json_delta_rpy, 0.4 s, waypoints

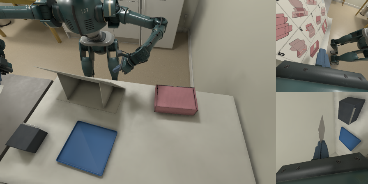R 650 -194 305, 89 34 -31, -35 8 -93, 0. L 421 256 157, -5 -77 -64, -100 6 0, 0. Base. Camera 955 421 738, -55 -3 -83, -4 100 -1

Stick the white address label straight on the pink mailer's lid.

{"right": {"position": {"x": -64.6, "y": 5.7, "z": 48.3}, "rotation": {"roll": -0.3, "pitch": -1.2, "yaw": 0.1}}, "left": {"position": {"x": -0.1, "y": 0.1, "z": 0.0}}, "base": {"forward": 0.0, "left": 0.2, "turn_left": 0.0}}
